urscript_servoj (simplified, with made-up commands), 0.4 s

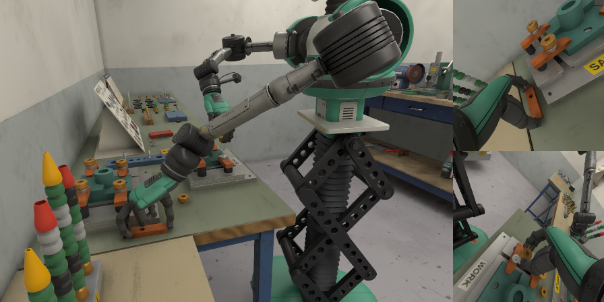R joints 92 29 -102 103 114 -50 -48, 355 56 133, 0 0 -100, -34 94 0, 23, tips 15 28 124, 24 66 125, 6 67 125, -10 43 56, -22 42 51. L joints 90 62 -120 94 40 -41 81, 535 355 19, 2 1 -100, -96 -27 -2, 75, tips 15 -5 125, 24 -98 125, 6 -93 125, -10 -43 56, -22 -42 51. Torso joints 343. Base. Camera 389 890 381, -5 -94 -33, -100 5 -1
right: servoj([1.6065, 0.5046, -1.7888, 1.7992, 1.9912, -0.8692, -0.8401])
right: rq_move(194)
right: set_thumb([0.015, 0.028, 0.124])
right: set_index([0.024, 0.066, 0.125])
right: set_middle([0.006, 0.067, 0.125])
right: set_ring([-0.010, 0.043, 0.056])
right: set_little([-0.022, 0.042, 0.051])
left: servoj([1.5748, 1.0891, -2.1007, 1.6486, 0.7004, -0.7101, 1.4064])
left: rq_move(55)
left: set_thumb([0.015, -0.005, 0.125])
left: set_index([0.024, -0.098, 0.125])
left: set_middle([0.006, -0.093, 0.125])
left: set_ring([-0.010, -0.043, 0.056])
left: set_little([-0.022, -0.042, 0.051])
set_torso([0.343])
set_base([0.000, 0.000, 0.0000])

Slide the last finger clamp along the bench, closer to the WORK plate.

right: servoj([1.6078, 0.5036, -1.7879, 1.7983, 1.9922, -0.8708, -0.8396])
right: rq_move(233)
right: set_thumb([0.016, 0.038, 0.122])
right: set_index([0.023, 0.061, 0.124])
right: set_middle([0.006, 0.063, 0.124])
right: set_ring([-0.011, 0.043, 0.056])
right: set_little([-0.021, 0.041, 0.051])
left: servoj([1.5728, 1.1055, -2.1050, 1.6749, 0.7042, -0.7224, 1.4023])
left: rq_move(35)
left: set_thumb([0.015, 0.004, 0.124])
left: set_index([0.024, -0.099, 0.125])
left: set_middle([0.006, -0.100, 0.125])
left: set_ring([-0.010, -0.041, 0.061])
left: set_little([-0.021, -0.040, 0.056])
